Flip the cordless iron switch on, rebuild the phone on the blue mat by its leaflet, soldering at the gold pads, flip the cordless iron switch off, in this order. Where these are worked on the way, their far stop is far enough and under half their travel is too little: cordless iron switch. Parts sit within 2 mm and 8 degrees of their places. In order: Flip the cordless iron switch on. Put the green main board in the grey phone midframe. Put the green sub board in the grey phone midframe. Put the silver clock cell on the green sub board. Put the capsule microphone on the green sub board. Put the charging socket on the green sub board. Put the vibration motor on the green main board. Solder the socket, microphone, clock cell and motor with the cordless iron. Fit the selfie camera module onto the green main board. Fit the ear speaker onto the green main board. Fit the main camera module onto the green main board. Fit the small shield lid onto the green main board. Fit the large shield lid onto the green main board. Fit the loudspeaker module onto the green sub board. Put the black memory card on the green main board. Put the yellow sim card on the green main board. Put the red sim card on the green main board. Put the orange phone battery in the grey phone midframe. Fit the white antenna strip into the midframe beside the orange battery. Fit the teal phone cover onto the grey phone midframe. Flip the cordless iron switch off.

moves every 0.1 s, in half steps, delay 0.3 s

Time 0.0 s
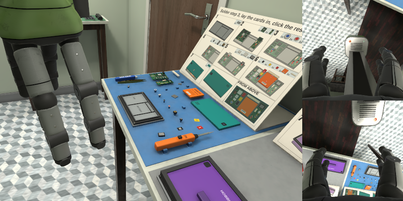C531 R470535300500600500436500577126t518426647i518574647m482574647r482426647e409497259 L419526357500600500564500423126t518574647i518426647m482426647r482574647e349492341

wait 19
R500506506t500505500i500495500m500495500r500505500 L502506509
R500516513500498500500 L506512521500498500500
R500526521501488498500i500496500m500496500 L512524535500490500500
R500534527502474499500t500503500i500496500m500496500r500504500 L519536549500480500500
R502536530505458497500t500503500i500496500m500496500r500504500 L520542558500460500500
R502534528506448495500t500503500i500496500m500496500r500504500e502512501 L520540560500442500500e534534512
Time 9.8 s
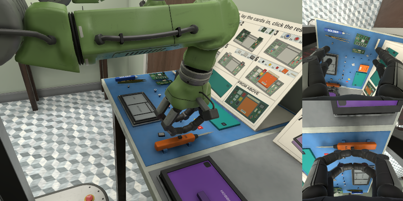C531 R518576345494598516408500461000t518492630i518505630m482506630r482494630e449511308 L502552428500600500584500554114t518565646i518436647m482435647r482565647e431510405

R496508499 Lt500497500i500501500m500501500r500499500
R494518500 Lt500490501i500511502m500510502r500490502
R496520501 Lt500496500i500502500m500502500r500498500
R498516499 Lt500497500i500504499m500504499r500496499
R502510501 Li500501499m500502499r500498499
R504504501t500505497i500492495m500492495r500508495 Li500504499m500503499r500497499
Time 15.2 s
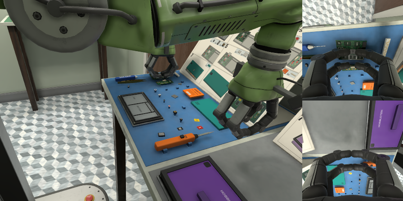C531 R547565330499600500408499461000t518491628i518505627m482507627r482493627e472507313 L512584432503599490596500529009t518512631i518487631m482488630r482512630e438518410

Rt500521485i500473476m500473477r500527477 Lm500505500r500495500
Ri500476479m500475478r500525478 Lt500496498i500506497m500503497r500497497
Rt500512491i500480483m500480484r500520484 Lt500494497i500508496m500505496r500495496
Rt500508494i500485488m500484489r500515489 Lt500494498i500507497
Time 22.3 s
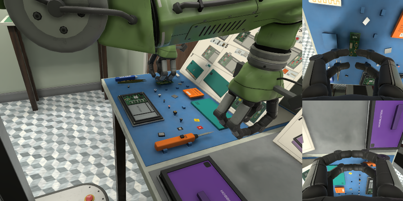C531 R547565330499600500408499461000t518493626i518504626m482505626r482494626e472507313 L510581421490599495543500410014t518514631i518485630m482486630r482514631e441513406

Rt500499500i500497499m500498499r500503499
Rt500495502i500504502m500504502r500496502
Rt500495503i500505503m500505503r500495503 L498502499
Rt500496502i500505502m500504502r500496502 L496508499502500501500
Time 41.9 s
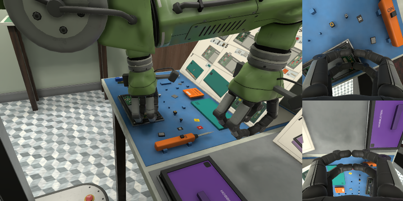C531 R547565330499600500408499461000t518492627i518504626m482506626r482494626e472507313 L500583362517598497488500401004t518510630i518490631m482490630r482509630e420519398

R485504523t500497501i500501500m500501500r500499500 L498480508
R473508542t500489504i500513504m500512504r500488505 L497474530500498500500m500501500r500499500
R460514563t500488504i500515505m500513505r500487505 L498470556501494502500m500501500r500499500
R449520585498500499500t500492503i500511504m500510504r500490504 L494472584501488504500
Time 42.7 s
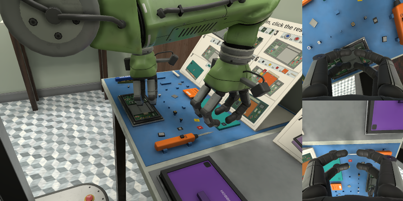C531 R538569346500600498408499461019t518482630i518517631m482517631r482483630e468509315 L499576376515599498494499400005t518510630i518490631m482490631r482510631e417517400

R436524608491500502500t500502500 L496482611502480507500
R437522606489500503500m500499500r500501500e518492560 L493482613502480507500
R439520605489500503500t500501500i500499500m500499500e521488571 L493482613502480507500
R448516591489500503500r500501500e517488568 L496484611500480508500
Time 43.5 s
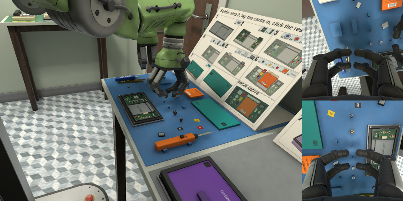C531 R513579389498598481408490462013t518485630i518515631m482515630r482485630e472509335 L497569423506600500522499403005t518510630i518490631m482490631r482510631e419514401

L495488572500486506500
L498492549501492502500
L500494529502496501500
L498498512
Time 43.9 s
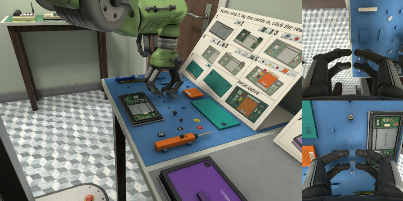C531 R511582393498598480408490462012t518486631i518514631m482514630r482486630e473508341 L496567443502600500534499406005t518510630i518490631m482490631r482510631e427511407

hold
hold
hold
L499498498
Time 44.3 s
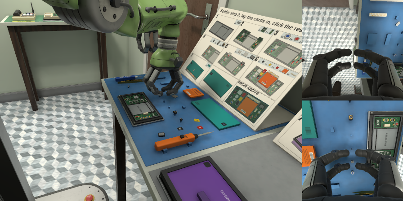C531 R511582393497598480408490462012t518486631i518514630m482514630r482486630e472508340 L496566450500600500538499408005t518510630i518490631m482490631r482510631e431510410

hold
L499498498
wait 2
R501508498500498500500
R501514498
R501512498 L499498498
R499506498
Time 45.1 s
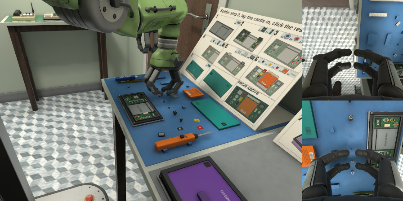C531 R511582393497598480408490462012t518486631i518514630m482514630r482486630e472508340 L496566450500600500538500408005t518510630i518490631m482490631r482510631e430510410

R499504496
hold
hold
R498498499t500502500i500497500m500497500r500502500
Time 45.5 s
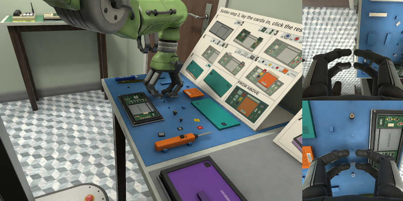C531 R511584393497598480408490461012t518486631i518514630m482514630r482486630e473509341 L496566450500600500538500408005t518510630i518490631m482490631r482510631e430510410

Rt500504500i500495500m500495500r500504500 L501498498
Rt500504500i500495500r500505500
Rt500504500i500495500m500495500r500505500 L499498498
Rt500504500i500495500m500495500r500505500
R499500498t500504500i500495500m500499500r500500501
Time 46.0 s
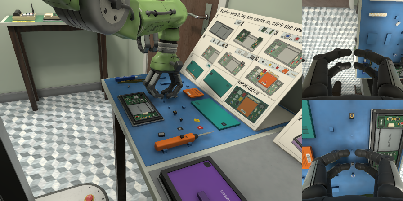C531 R511584393498598480408490461008t518488631i518512631m482512630r482487630e473509341 L496566450500600500538500408005t518510630i518490631m482490631r482510631e431510410

Rt500504500m500500499r500499500
Rt500500499i500498498m500496498r500503498
Rt500500498i500497497m500495497r500505497
Rm500495498r500505498
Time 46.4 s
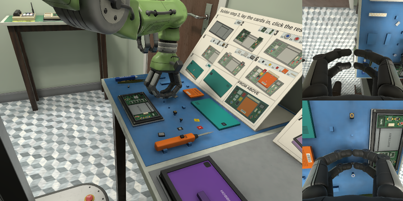C531 R511584393498598480408490461000t518493631i518506631m482509632r482491631e473509341 L496565450500600500538500408005t518510630i518490631m482490631r482510631e430510410

hold
Ri500498499
hold
R499496498
R499490498
R497484489
R491482468
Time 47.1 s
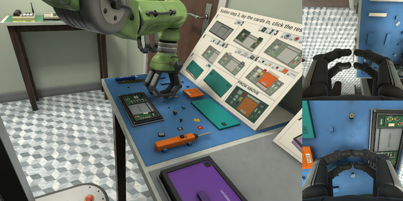C531 R511584393498598480408490461000t518492630i518505630m482509631r482490631e473509341 L496565450500600500538500408005t518510630i518490631m482490631r482510631e430510410

R483486445
R475490424
R471494408
R469498401
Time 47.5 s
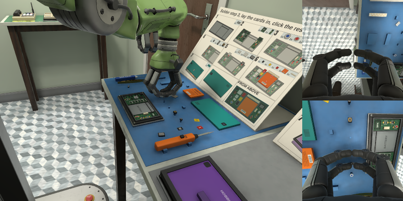C531 R511582392498598480408490461000t518492630i518505630m482509631r482490631e471509338 L496566450500600500538500408005t518510630i518490631m482490631r482510631e430510410

R473500410
R477500424498502501500
R483502447
R489506467
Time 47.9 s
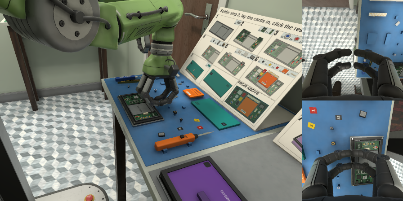C531 R506580375498598481408490461000t518492630i518505630m482509631r482490631e462512322 L496565450500600500538500408005t518510630i518490631m482490631r482510631e430510410

R494506484
R498504493
hold
hold
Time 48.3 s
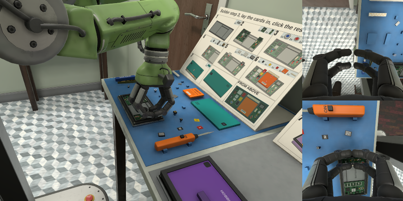C531 R501581361497598480408490462000t518492630i518505630m482509631r482490631e456512312 L496565450500600500538500408005t518510630i518490631m482490631r482510631e431510410

hold
R498502499
R498506499500498500500
R498508499
R498506499
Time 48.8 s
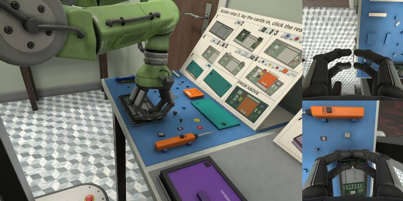C531 R501582360497598480408489462000t518492630i518505630m482509631r482490631e456512312 L496565450500600500538500408005t518510630i518490631m482490631r482510631e431510410

R501504498
R501504498r500504498
Rt500501500i500500499m500497498r500503498
Rt500498500i500503500m500500498r500500499
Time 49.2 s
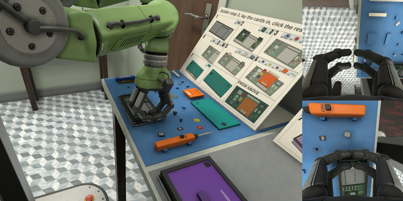C531 R501583360497598480409489461000t518492630i518505630m482509631r482490631e456512312 L496565450500600500538500408005t518510630i518490631m482490631r482510631e431510410

Rt500497501i500505501m500502499r500499500
Rr500498500
hold
hold
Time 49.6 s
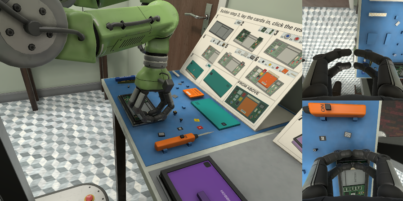C531 R501583360497598480409489461000t518492630i518507630m482509631r482490631e456513312 L496565450500600500538500408005t518510630i518490631m482490631r482510631e431510410

Ri500501500
Rr500498501
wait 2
R501490498r500498501 L500502487t500504500i500495500m500496500r500505500
R504478495 L502508473
R522468484502500499500 L504516451499500502500t500504500i500496500r500504500
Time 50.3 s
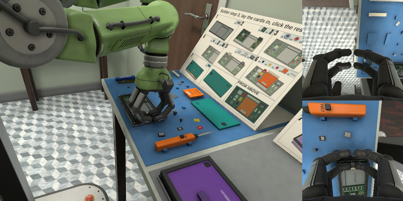C531 R501583360497598480409489461005t518489631i518511631m482511631r482490630e456513312 L496565450500600500538500408005t518510630i518490631m482490631r482510631e431510410

R543466469504500499500r500501500 L507522429m500498500
R569466452508500500500 L510530405498500506500
R587466438511500499500 L513538387495500511500
R597468433511502497500 L516538377494498513500
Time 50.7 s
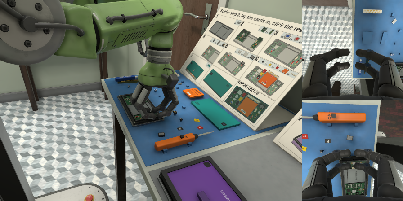C531 R504579358498598481408490461006t518489631i518511631m482511631r482488631e456512312 L497568443500600500538500408013t518514630i518485631m482486631r482514631e429511408

R597470433511502497500 L515538379492498514500
R597470433511500497500 L511530395492500514500
R594472436512500495500 L508524417492500512500
R582476443510500495500 L505518447
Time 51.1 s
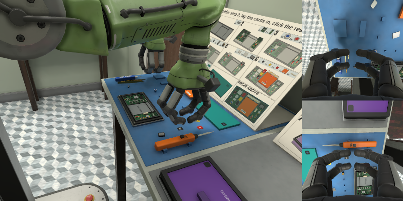C531 R523572346498599489408494461006t518489631i518511631m482511631r482489631e458510312 L500576419492600498539501408014t518515630i518485631m482485631r482515631e430513404

R566480455507500496500 L502516473497498503500
R543486469505500497500 L499508489
R527490481502500499500 L497502497498500499500
hold
